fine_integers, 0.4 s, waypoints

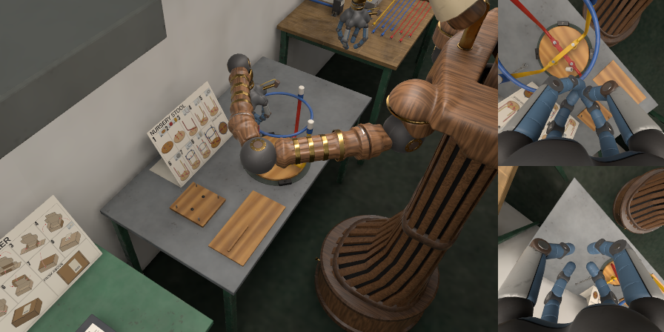R 539 -474 388, 0 0 -100, 4 100 0, 40, tips 0 -30 179, 30 0 179, 0 30 179, -30 0 179. L 631 183 364, -20 -19 -96, -98 2 20, 0, tips 0 4 171, 14 12 176, 7 -8 173, -12 0 175. Base. Camera -38 1306 1579, 35 -55 -75, -84 -54 1
53930,-47380,38849,-574,-31408,24,4004,0,-3006,17863,2985,48,17883,-1,2957,17861,-2976,-14,17900,63126,18256,36353,20246,-20176,-81,0,0,431,17081,1389,1151,17568,739,-815,17253,-1248,18,17546,0,0,0

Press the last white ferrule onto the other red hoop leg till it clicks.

53924,-47344,38860,-500,-31456,64,3954,0,-3020,17867,3020,47,17898,-1,2972,17898,-3011,-13,17915,63073,18209,36397,19849,-19796,-15,0,0,810,17852,929,-21,17885,-25,-1073,17850,-954,-25,17912,-5,7,1
